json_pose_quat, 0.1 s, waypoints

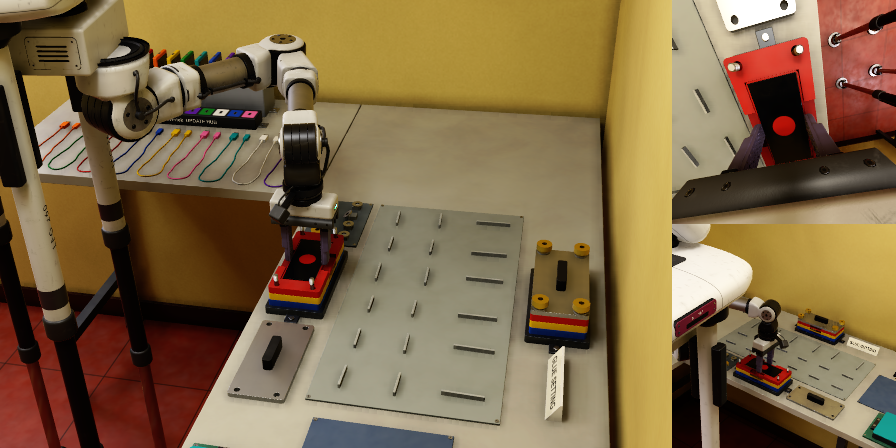R 573 -77 61, -1 3 -100, -99 11 1, 56. Base. Camera 827 -1415 929, -13 85 -51, 99 12 -4
{"arm": {"position": [0.573, -0.077, 0.061], "rotation": [0.005, -0.666, 0.745, 0.013], "gripper": 0.056}, "base": [0.000, 0.000, 0.000]}

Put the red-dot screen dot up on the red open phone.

{"arm": {"position": [0.571, -0.077, 0.060], "rotation": [0.008, -0.666, 0.746, 0.010], "gripper": 0.065}}
